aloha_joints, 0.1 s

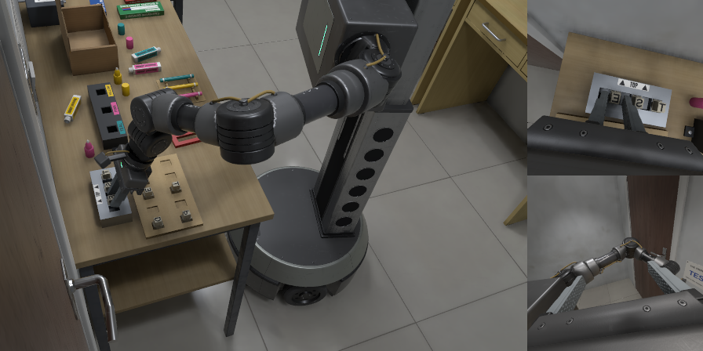R joints 89 20 -37 137 -51 -7 -58, 315 65 495, -4 100 -7, 100 4 6, 110. L joints 102 38 -122 94 -56 -16 -22, 639 338 52, 41 10 -90, 23 -97 -1, 26. Torso joints 654. Base. Camera 535 1114 1070, -20 -62 -76, -98 14 14
[1.781, 0.655, -2.126, 1.644, -0.979, -0.278, -0.384, 0.24, 1.547, 0.354, -0.653, 2.398, -0.896, -0.116, -1.019, 1.00, 0.654, 0.000, 0.000, 0.000]

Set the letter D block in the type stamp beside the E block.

[1.783, 0.656, -2.126, 1.644, -0.980, -0.277, -0.384, 0.24, 1.547, 0.354, -0.653, 2.398, -0.896, -0.116, -1.019, 1.00, 0.654, 0.000, 0.000, 0.000]
